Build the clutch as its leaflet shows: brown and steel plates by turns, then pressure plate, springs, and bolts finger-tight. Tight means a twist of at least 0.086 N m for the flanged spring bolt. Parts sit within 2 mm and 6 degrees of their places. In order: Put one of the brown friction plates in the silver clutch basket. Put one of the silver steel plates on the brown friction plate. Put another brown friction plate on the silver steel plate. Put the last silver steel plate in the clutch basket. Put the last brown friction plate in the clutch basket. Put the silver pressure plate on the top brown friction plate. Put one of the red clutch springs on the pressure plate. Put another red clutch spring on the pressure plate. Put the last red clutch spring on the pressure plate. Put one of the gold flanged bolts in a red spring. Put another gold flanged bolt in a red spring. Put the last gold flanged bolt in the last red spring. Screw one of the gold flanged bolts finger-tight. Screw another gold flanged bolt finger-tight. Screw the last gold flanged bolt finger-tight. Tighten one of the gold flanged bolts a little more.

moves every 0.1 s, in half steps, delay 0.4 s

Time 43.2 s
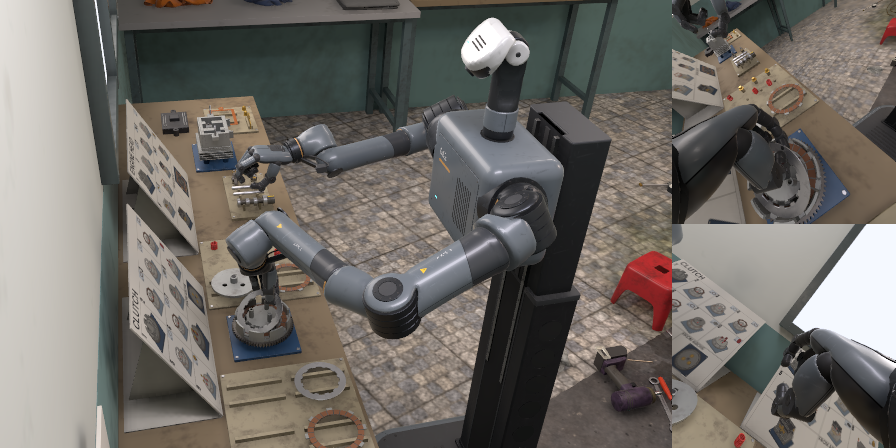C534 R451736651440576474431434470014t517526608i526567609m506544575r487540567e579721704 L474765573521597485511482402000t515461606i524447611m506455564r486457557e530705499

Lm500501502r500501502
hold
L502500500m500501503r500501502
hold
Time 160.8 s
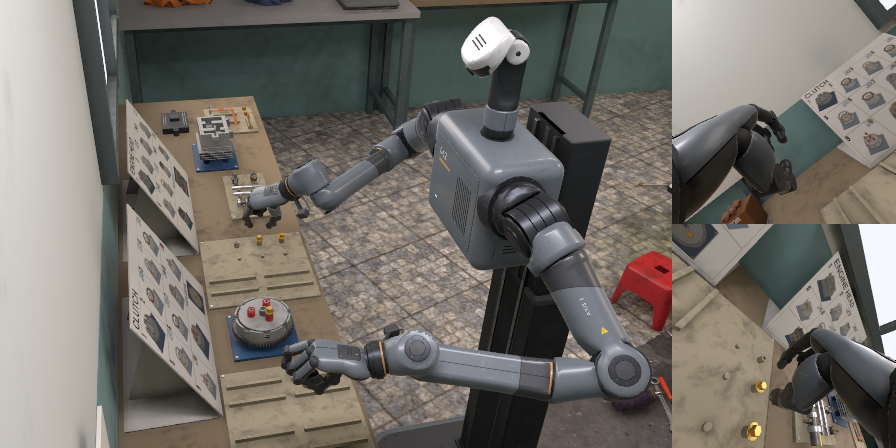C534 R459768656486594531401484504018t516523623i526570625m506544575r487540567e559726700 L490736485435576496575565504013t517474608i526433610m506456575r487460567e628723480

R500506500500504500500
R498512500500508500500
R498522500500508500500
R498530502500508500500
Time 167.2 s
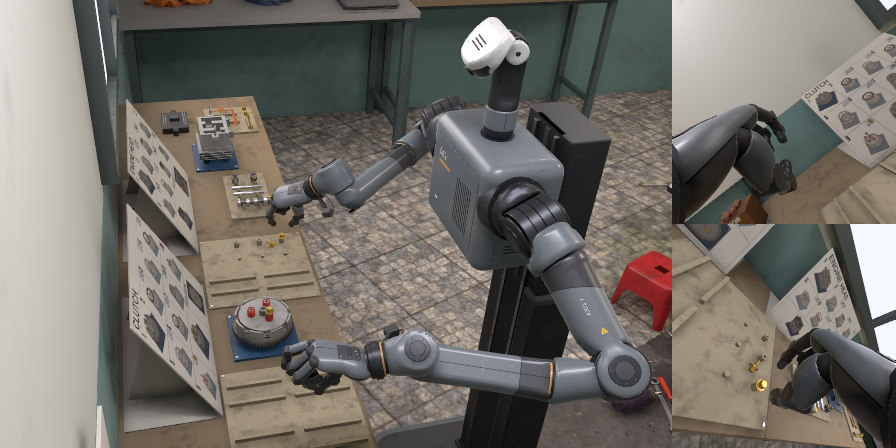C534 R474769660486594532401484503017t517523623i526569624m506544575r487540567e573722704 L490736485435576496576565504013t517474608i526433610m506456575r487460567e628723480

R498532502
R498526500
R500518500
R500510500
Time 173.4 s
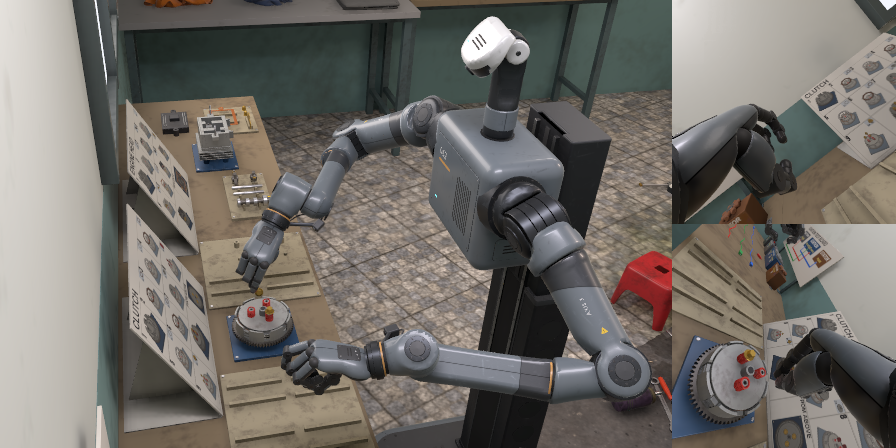C534 R461755575466594494472484405000t516542624i524553625m506544570r487540563e519720683 L490737485435576496576565504013t517474608i526433610m506456575r487460567e628723480

R498528566505536492500
R497534558505532494500
R498536546503524494500
R499534534502518496500
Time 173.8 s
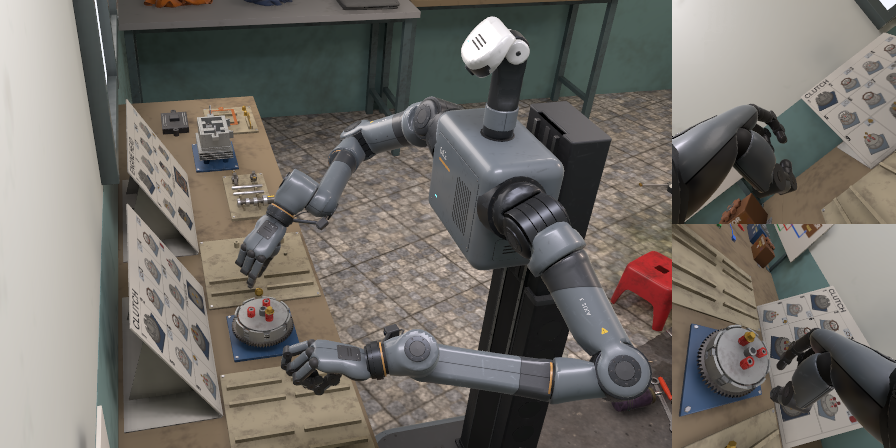C534 R461756584469595502455487412015t517525624i525569625m506544574r487540567e525722687 L490737485435576496576565504013t517474608i526433610m506456575r487460567e628723480

R500526524502512498500
R500518516502508498500
hold
hold
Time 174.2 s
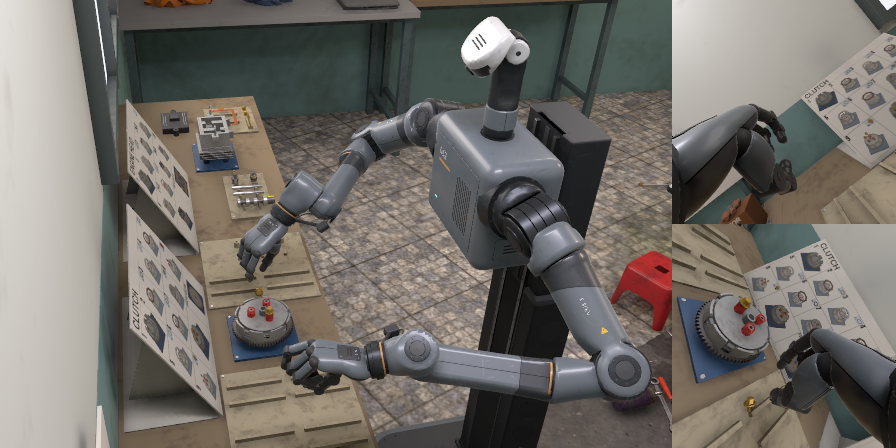C534 R461764599476596511432492427018t517523624i526570625m506544575r487540567e532724691 L490737485435576496576565504013t517474608i526433610m506456575r487460567e628723480

R500500500
hold
hold
R500500500500504502500
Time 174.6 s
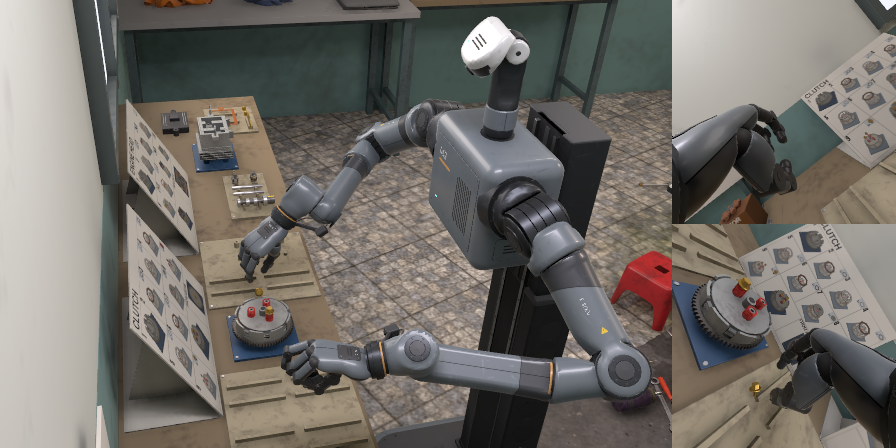C534 R461768603478597514427493432018t517523624i526570625m506544575r487540567e535725691 L490736485435576496576565504013t517474608i526433610m506456575r487460567e628723480

R500502498502510502500
R502504498506518503500
R502506498510528505500
R502508498511536507500
R502508496513542509500
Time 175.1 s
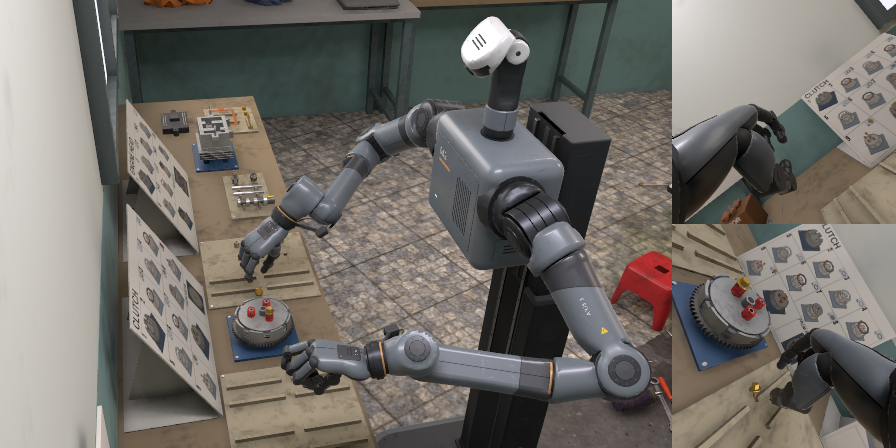C534 R461768603478596515425493434018t517523624i526570625m506544575r487540567e535726691 L490736485435576496576565504013t517474608i526433610m506456575r487460567e628723480

R501506494513544509500
R500508496515546509500e478530438
R500510496515546509500
R502510496513544509500
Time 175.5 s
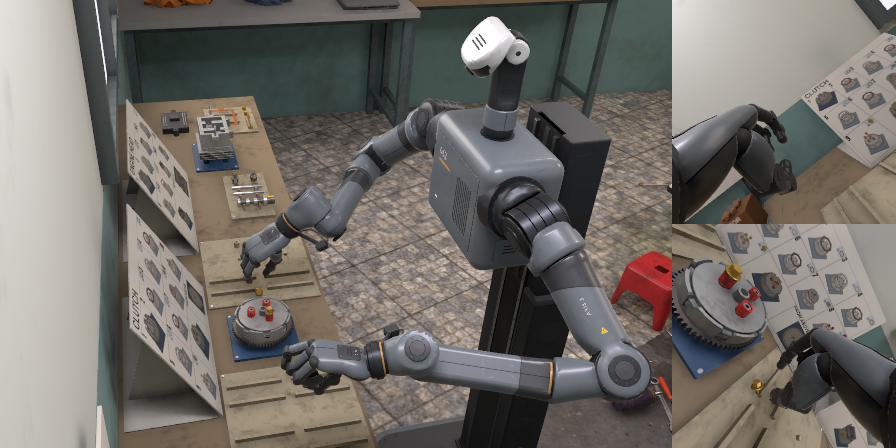C534 R462769603479594526412494452018t517523624i526570625m506544575r487540567e534732685 L490736485435576496576565504013t517474608i526433610m506456575r487460567e628723480

R502508496513540507500
R500506496511534507500
R500504498508524505500
R502502500506514503500
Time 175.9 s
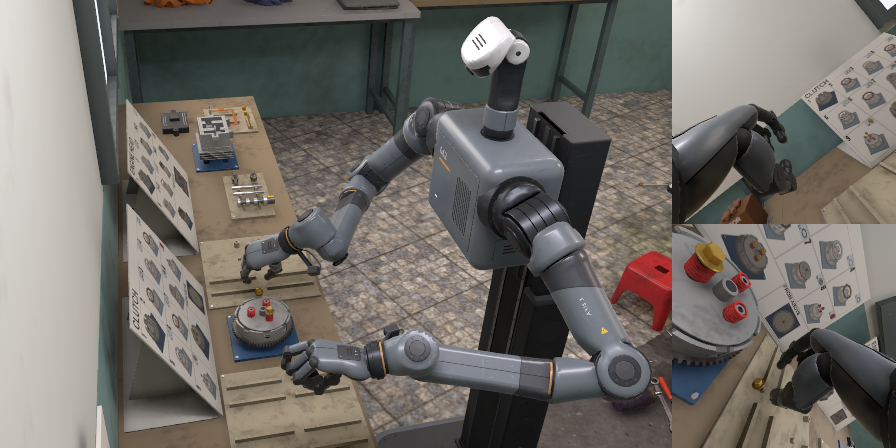C534 R462771603484589542402490484018t517523624i526570625m506544575r487540567e530739671 L490737485435576496576565504013t517474608i526433610m506456575r487460567e628723480

hold
R500500500500502500500
hold
hold
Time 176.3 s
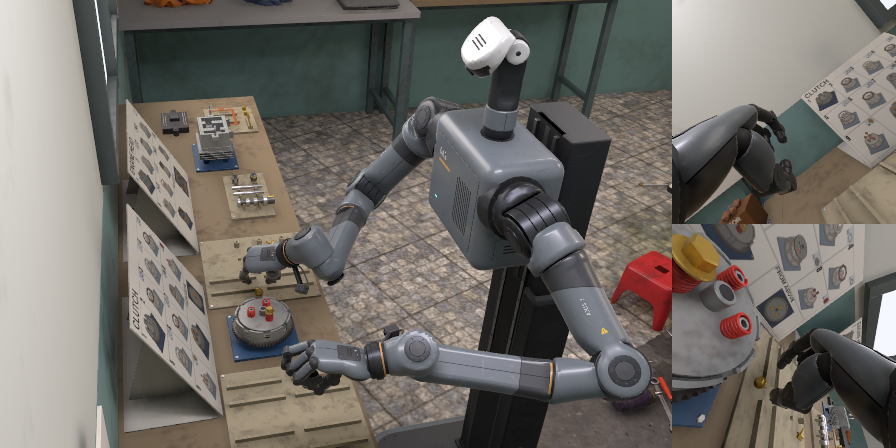C534 R463772603490586551401486504018t517523624i526570625m506544575r487540567e528743660 L490737485435576496576565504013t517474608i526433610m506456575r487460567e628723480

R498504500496500500500
R498508502492502499500
R498514502486502499500
R498520502484502498500
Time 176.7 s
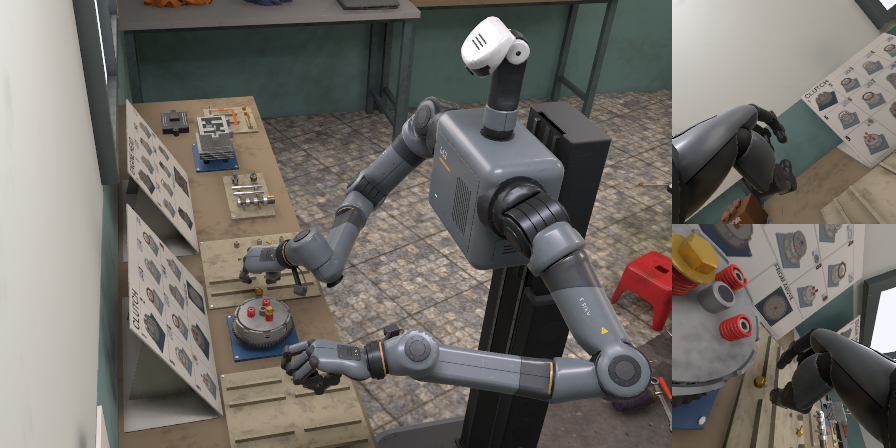C534 R463772603491585552401485507018t517523624i526570625m506544575r487540567e528743658 L490736485435576496575565504013t517474608i526433610m506456575r487460567e628723480

R500526502486502497500
R500526500490502497500
R500524500
R500518500
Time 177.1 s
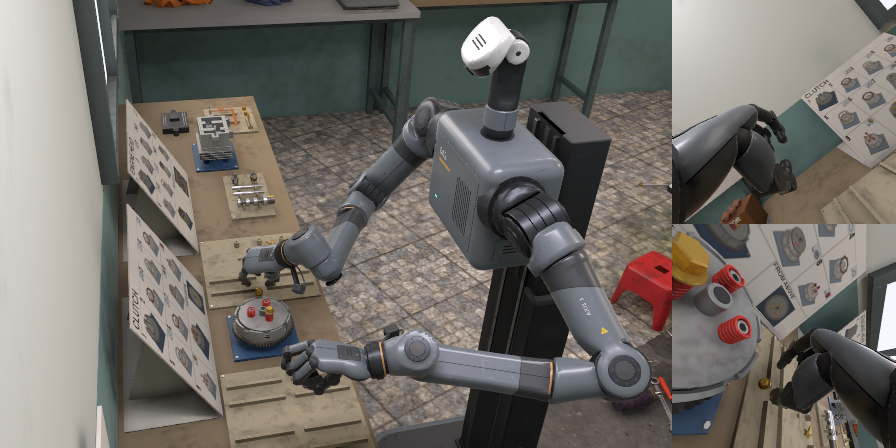C534 R462775603493589545401487510018t517523624i526570625m506544575r487540567e529744659 L490737485435576496576565504013t517474608i526433610m506456575r487460567e628723480

R500510500
R500504500
R500502500
hold
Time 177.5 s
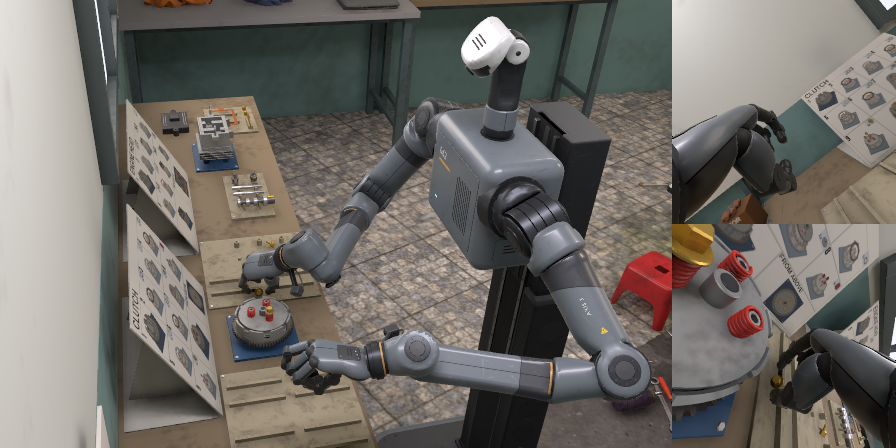C534 R462780603495591540401489511018t517523624i526570625m506544575r487540567e532745660 L490737485435576496576565504013t517474608i526433610m506456575r487460567e628723480

Rt500506500i499494500
hold
Rt500506500i499494500
Rt500505500i499493500
Rt500504500i499494500
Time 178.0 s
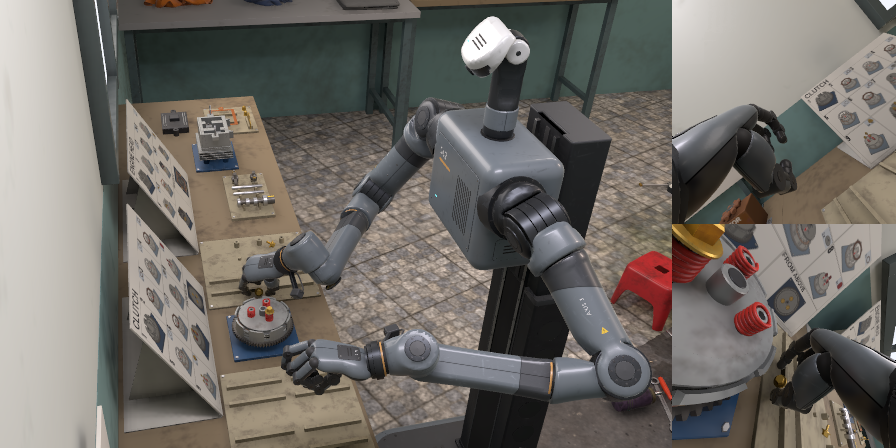C534 R462781602494591540401489511017t516523624i526570625m506544575r487540567e533745660 L490736485435576496575565504013t517474608i526433610m506456575r487460567e628723480

Rt500504500i499493500
Rt501500500i499493499
Rt501503499i500495498r500500499
R500500502t501505498i500495497m500500497r500500497
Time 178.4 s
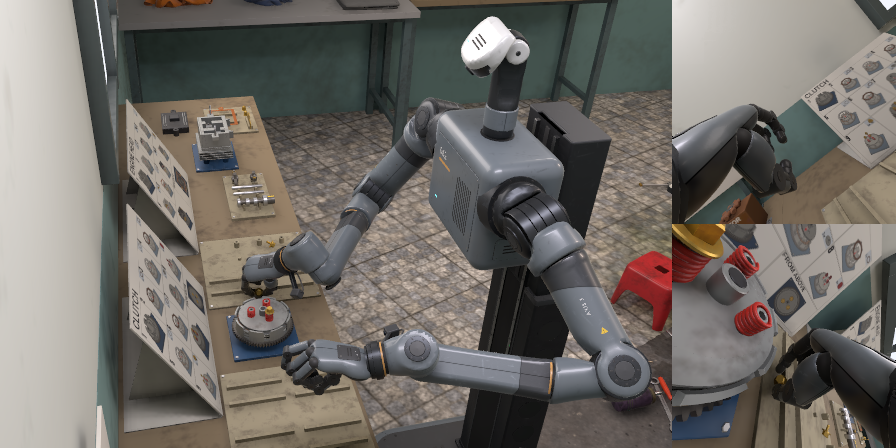C534 R462781602494591540401489511006t516530624i525561626m506544575r487540567e533746660 L490737485435576496576565504013t517474608i526433610m506456575r487460567e628723480

Ri500498498
Rt500506499i499496499m500500497r500500497
Rm500500497r500500497
Rm500500497
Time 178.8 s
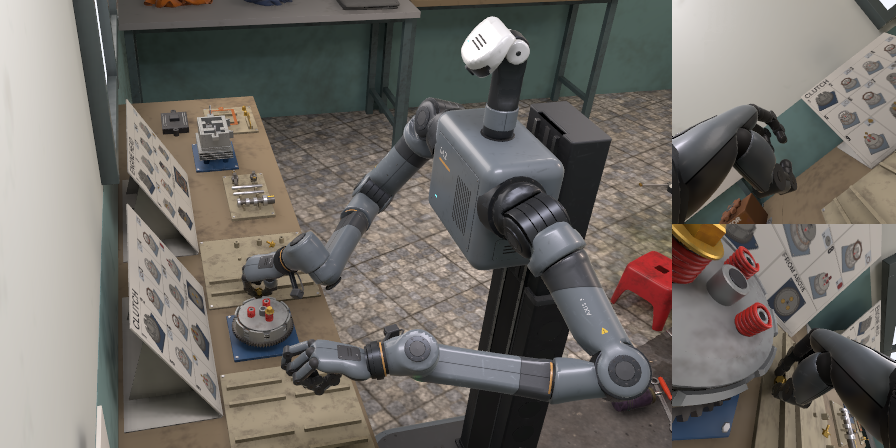C534 R462781602494591540401489511003t517531624i524556625m506544575r487540566e532745660 L490737485435576496576565504013t517474608i526433610m506456575r487460567e628723480

hold
Rm500500498r500501498
R500498502
R500496502e493496505
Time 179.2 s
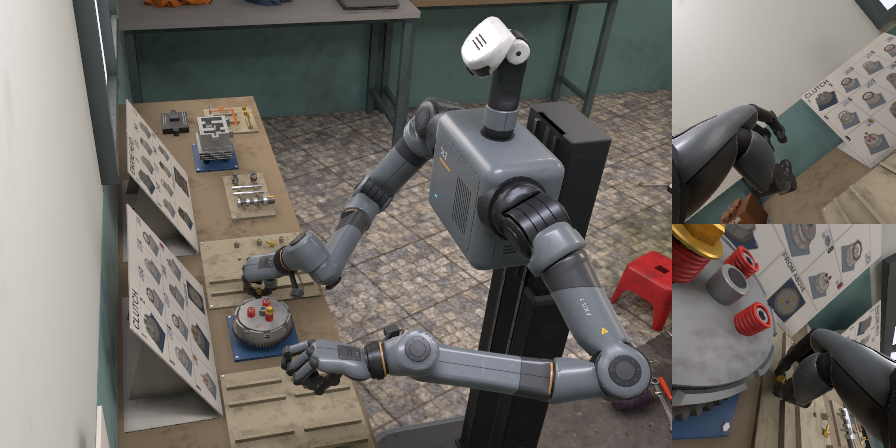C534 R462781602494591540401489511002t517532623i524556625m506544571r487540563e533745660 L490737485435576496575565504013t517474608i526433610m506456575r487460567e628723480

R500490502
R500480500
R500476500496500500500
R500476502490500499500
R500480504482500498500
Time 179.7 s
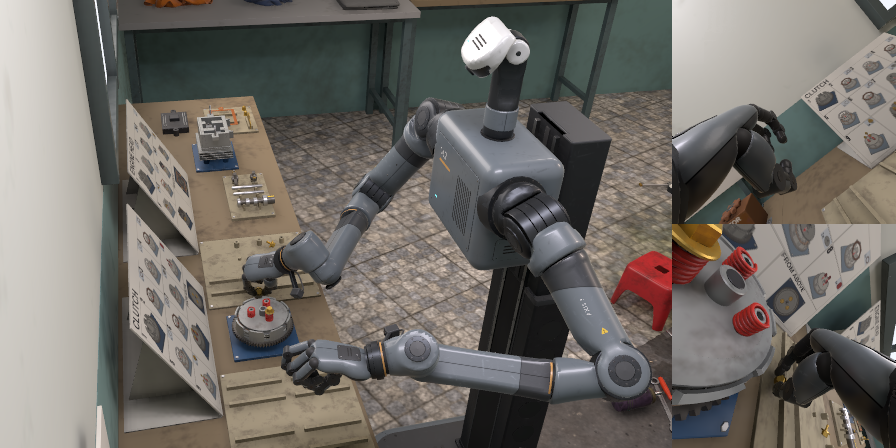C534 R462781603494591540401489511001t516532624i524556625m506544568r487541560e532745661 L490737485435576496575565504013t517474608i526433610m506456575r487460567e628723480

R499486506472500495500
R499492508462500494500
R499496508458500494500
R499500508456500494500e543502536
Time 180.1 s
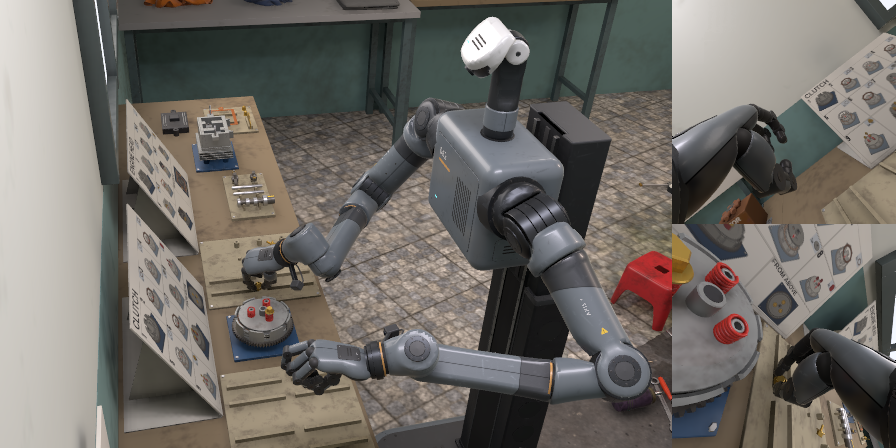C534 R462776603495593537401490512001t516533624i524556625m506544568r487541560e532745662 L490737485435576496576565504013t517474608i526433610m506456575r487460567e628723480

R499500510454500494500
R499500510454500494500
R499502510456500494500
R499504510456500494500
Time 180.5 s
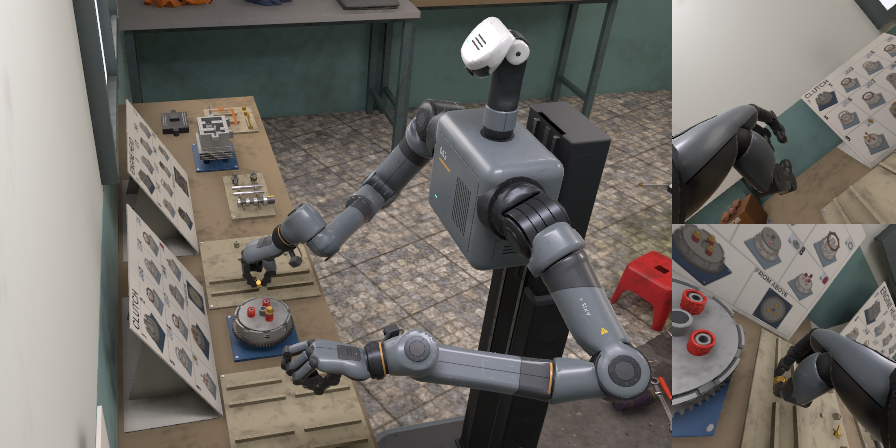C534 R462775603499599512401497513001t516533624i524556625m506544568r487541560e539746667 L490737485435576496575565504013t517474608i526433610m506456575r487460567e628723480

R499504508456500494500
R499504508458500496500
R497506508464500497500
R499510506472500497500
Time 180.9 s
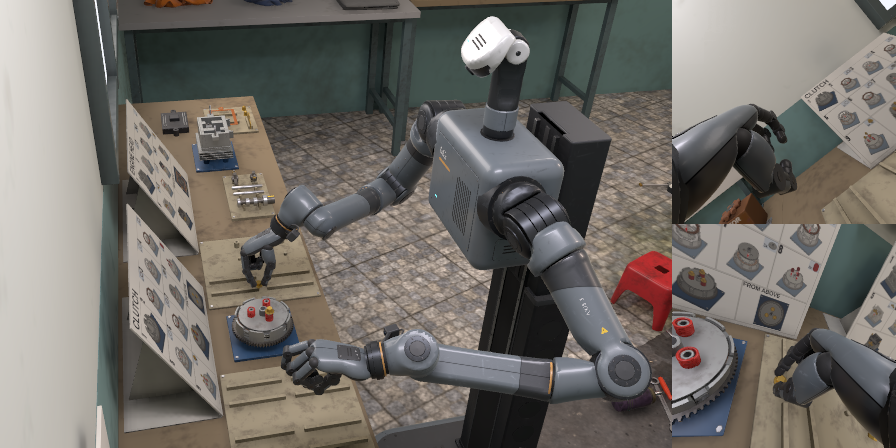C534 R462775604504597477401507513001t516533624i524556625m506544568r487541560e549746674 L490737485435576496576565504013t517474608i526433610m506456575r487460567e628723480

R500510504482502498500
R500510502490502499500
R500508500496500500500
hold
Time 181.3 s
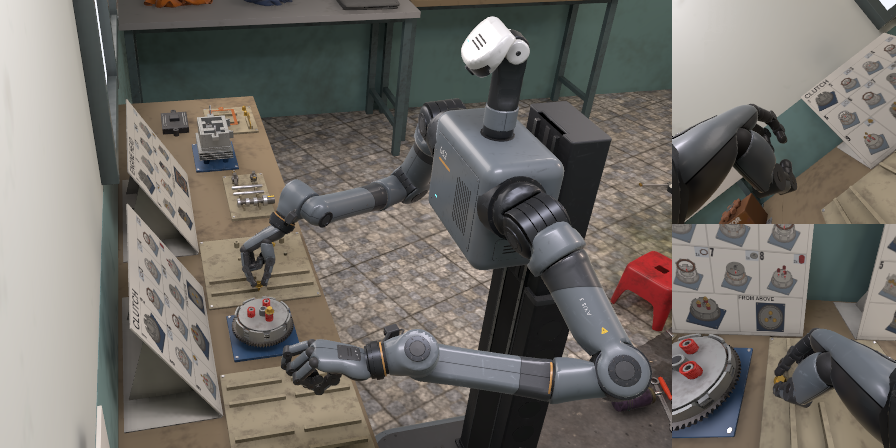C534 R462776605508586449401514509001t516533624i524556625m506544568r487541560e558747677 L490736485435576496575565504013t517474608i526433610m506456575r487460567e628723480

R500502500
Rt502505499
hold
hold
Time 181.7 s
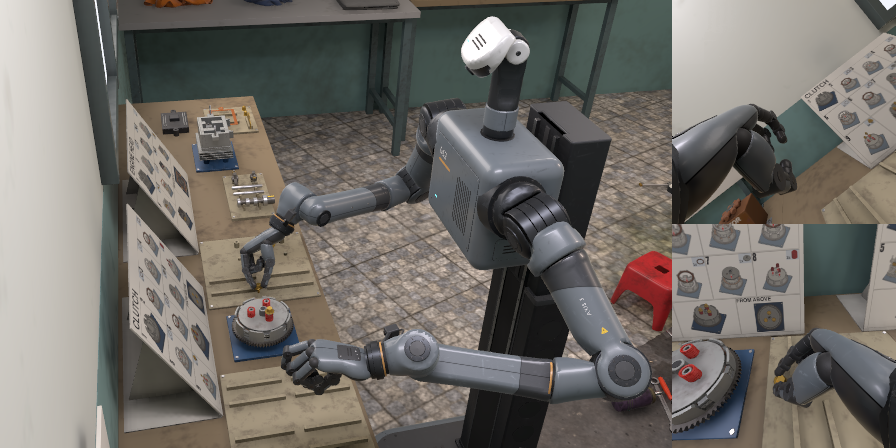C534 R462778605508580441402516508001t516533624i524556625m506544568r487541560e561747677 L490736485435576496575565504013t517474608i526433610m506456575r487460567e628723480

R500500500504500498500
R500500500508500499500
R500502498514500499500
R500504496518500498500e478496500
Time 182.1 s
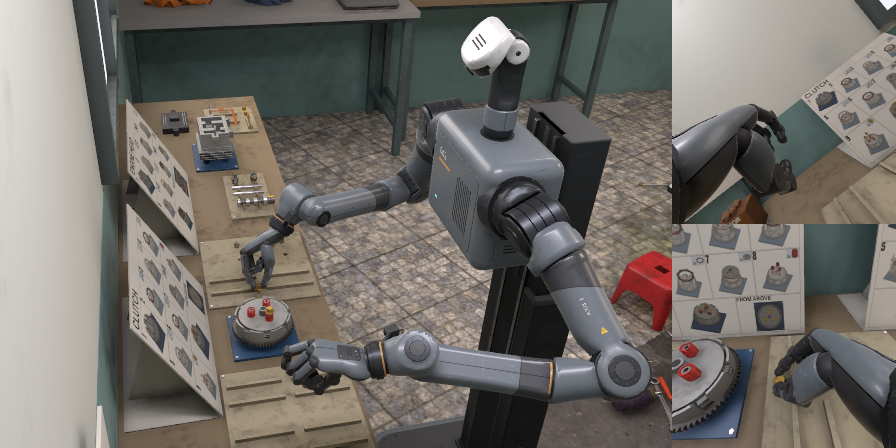C534 R462778605508580441402516508001t516533624i524556625m506544568r487541560e561747677 L490736485435576496576565504013t517474608i526433610m506456575r487460567e628723480

R500504498516500498500
R498504500512500499500
R500506500
hold
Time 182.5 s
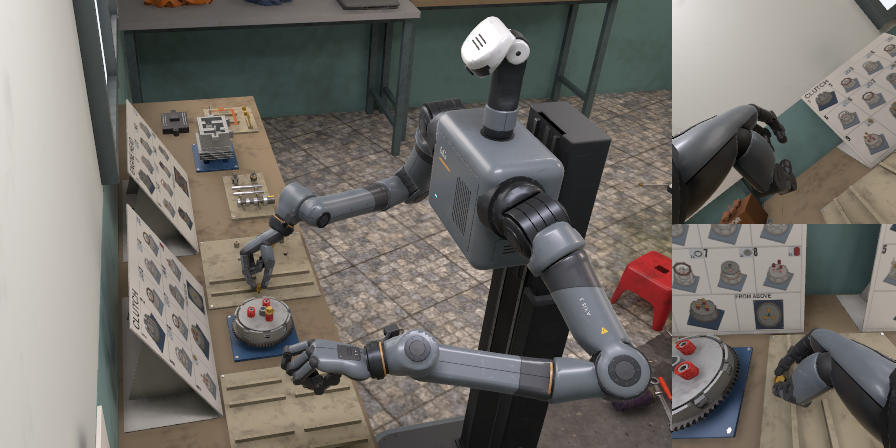C534 R462778605509584446402516509001t516533624i524556625m506544568r487541560e559747677 L490736485435576496576565504013t517474608i526433610m506456575r487460567e628723480

R500502500
R500502500t501504499i500497499
Rt500501500i500499500
Rt500499500i500501500
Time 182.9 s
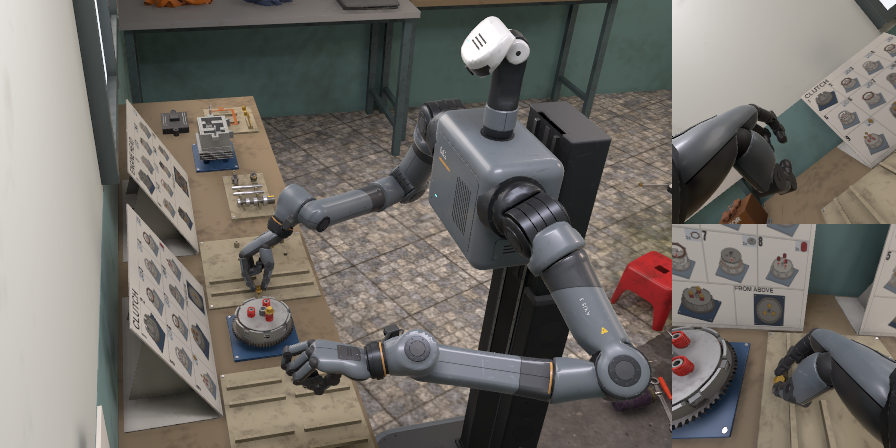C534 R462780605509588454402516511001t516533624i524556625m506544568r487541560e556747676 L490737485435576496576565504013t517474608i526433610m506456575r487460567e628723480

Rt500498500i500501500
Rt500498500i500502500
Rt500498500i500503500
Rt500495500i501508500m500500501r500500501
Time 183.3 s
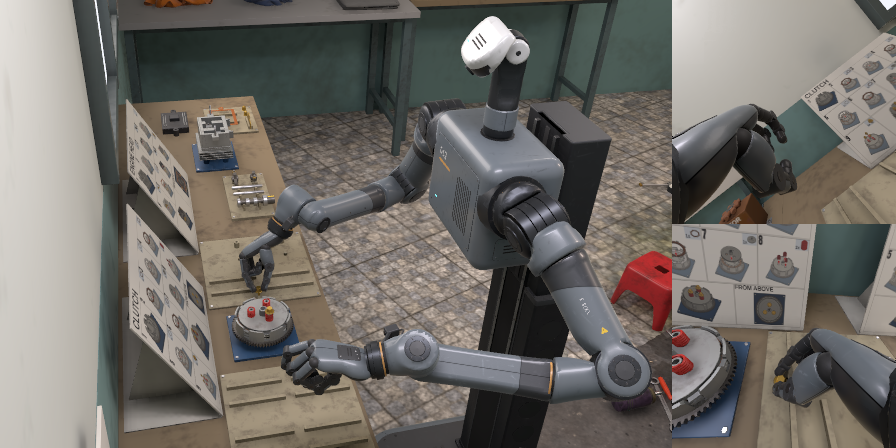C534 R462780605509588454402516511001t516533624i524557625m506544568r487541560e556747676 L490736485435576496575565504013t517474608i526433610m506456575r487460567e628723480

Rt500491500i501514499m500500504r500499504
Rt501493500i501510500m500500505r500499505
Rt501497500i501505500m500500505r500499504
Rr500500503
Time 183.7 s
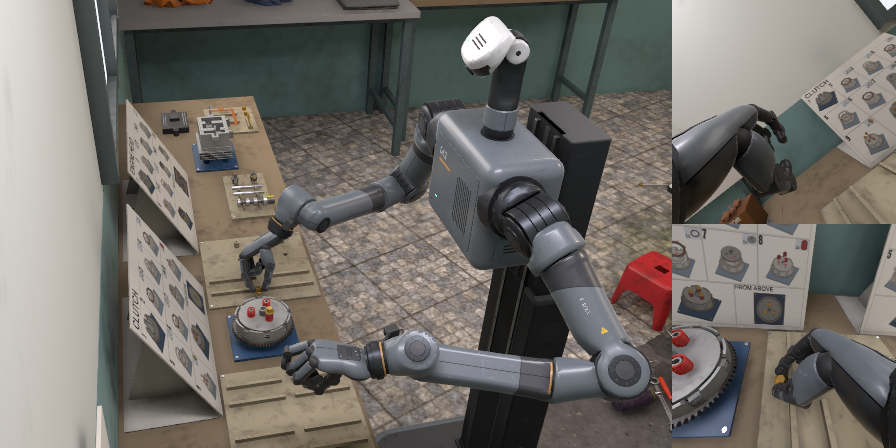C534 R462780605510588454402516511005t516530624i525559625m506544568r487541560e556747676 L490737485435576496575565504013t517474608i526433610m506456575r487460567e628723480

Ri500499500
Rm500500501
hold
hold
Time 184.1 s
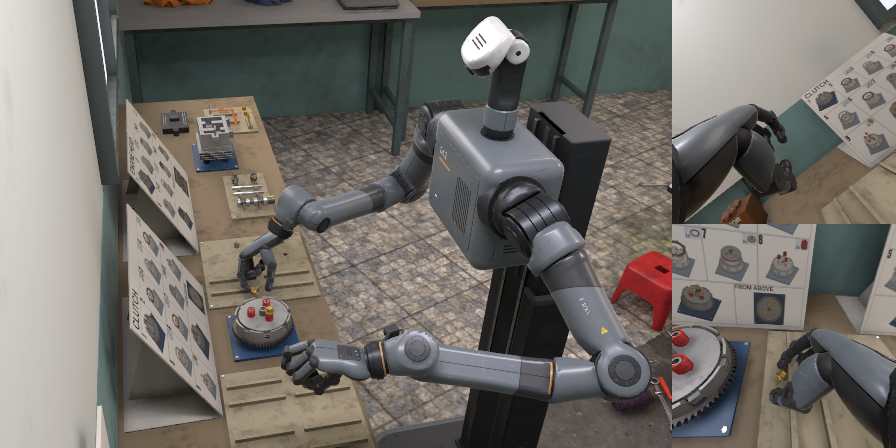C534 R462780605510588454402516511018t517523624i526571625m506544573r487540565e556747676 L490736485435576496575565504013t517474608i526433610m506456575r487460567e628723480

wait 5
R498500504
R493500509
R487502515
R484502517
R483502512
R483504506
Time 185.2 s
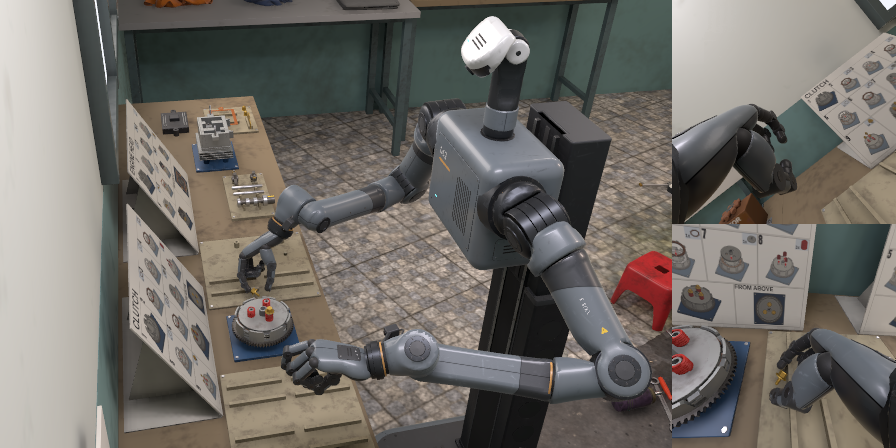C534 R462780605510588454402516511017t517523624i526570625m506544575r487540566e556747676 L490737485435576496575565504013t517474608i526433610m506456575r487460567e628723480

R485504505
R488506499i501504501
R490506495
R493504493i501506501
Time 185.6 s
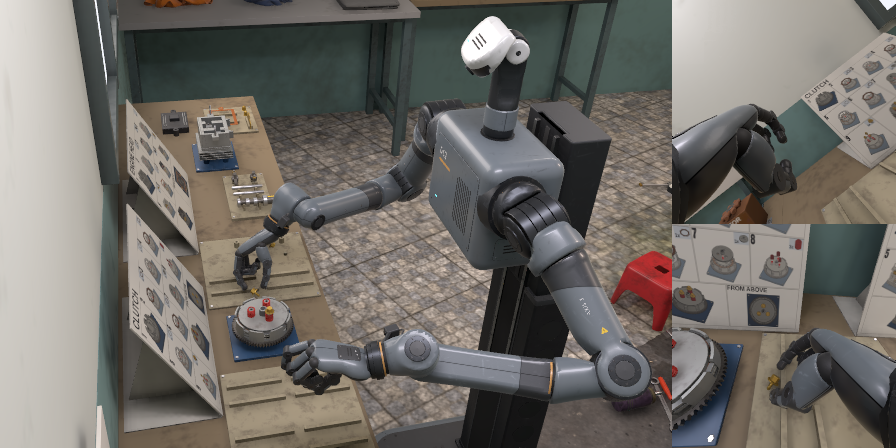C534 R459780608510588453402516510016t517523624i525567624m506544575r487540566e554746677 L490736485435576496575565504013t517474608i526433610m506456575r487460567e628723480

R493506493i501507501
R493506493i501507501
R495506493
R495506491i501507502
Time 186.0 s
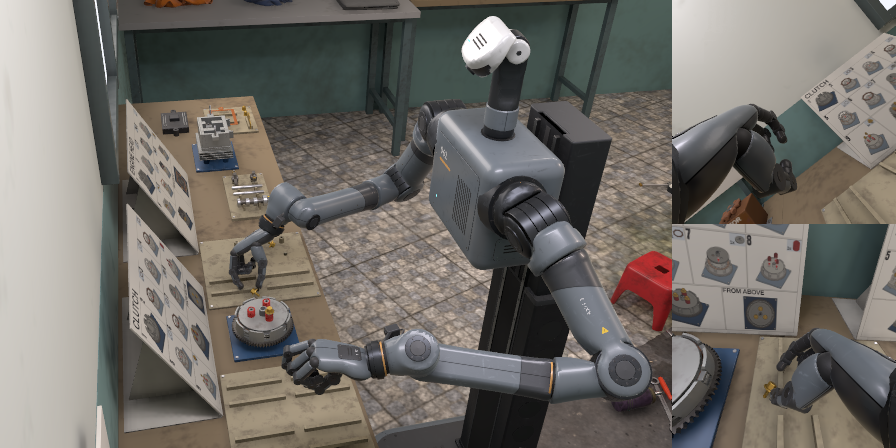C534 R456780608509588454402516510015t517523624i525566624m506544575r487540566e552746676 L490736485435576496575565504013t517474608i526433610m506456575r487460567e628723480

R495506491
R495506493
R494500497
R496494502i500502500
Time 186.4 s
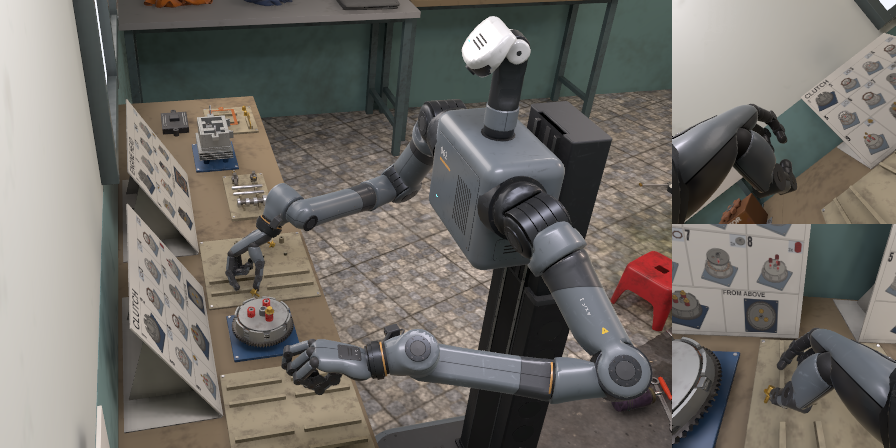C534 R454780607509588454402516511017t517523624i525569624m506544575r487540566e551746675 L490736485435576496575566504013t517474608i526433610m506456575r487460567e628723480

R498490502t499500499i500500499
R500490502i500498499
Ri500496499
hold
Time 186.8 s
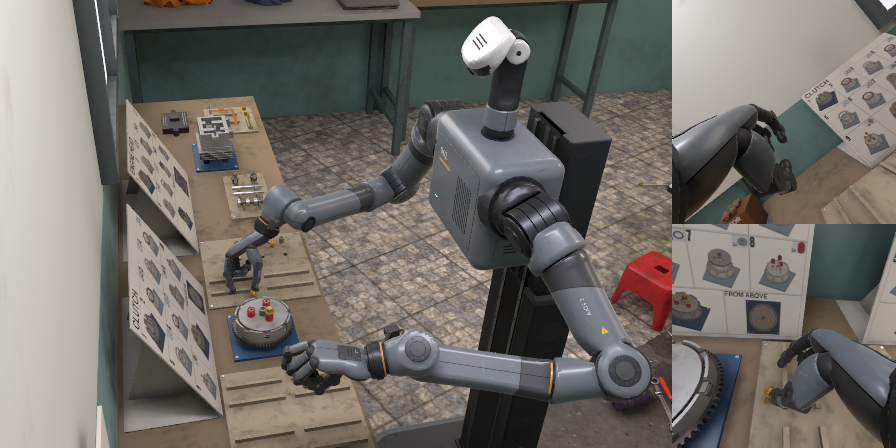C534 R453780605510588454402516510020t517522624i526574626m506544575r487540566e549746674 L490737485435576496575565504013t517474608i526433610m506456575r487460567e628723480

hold
R500502500t501500501i500499500
R498504500
R498510500
